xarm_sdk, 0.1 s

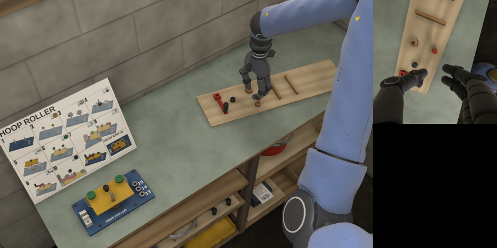R 111 -925 139, 1 1 -100, -57 82 0, 33, tips 0 -28 177, 15 27 178, -15 27 178. Base. Camera 376 228 1407, 0 -62 -79, -100 2 -2
arm.set_servo_cartesian([111.0, -925.2, 139.3, 179.8, 0.6, -145.0])
arm.set_gripper_position(182)
arm.move_thumb(0.0, -28.4, 176.6)
arm.move_index(15.2, 26.7, 178.4)
arm.move_middle(-15.2, 26.7, 177.9)
base.move(0.0, 0.0, 0.0)

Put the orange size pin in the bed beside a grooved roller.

arm.set_servo_cartesian([83.9, -953.6, 119.9, 180.1, 0.1, -145.0])
arm.set_gripper_position(181)
arm.move_thumb(0.0, -28.3, 176.5)
arm.move_index(15.2, 26.8, 178.4)
arm.move_middle(-15.2, 26.1, 177.8)
